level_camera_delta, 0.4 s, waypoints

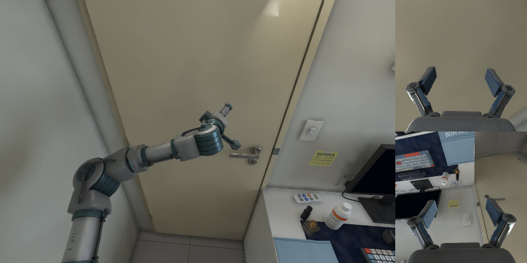R 465 358 195, 6 95 32, -98 0 19, 96. L 73 371 578, 21 24 95, -65 76 -5, 96. Base. Head 11 38. Camera 1740, 0 61 79, 100 0 0

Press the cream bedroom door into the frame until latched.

done
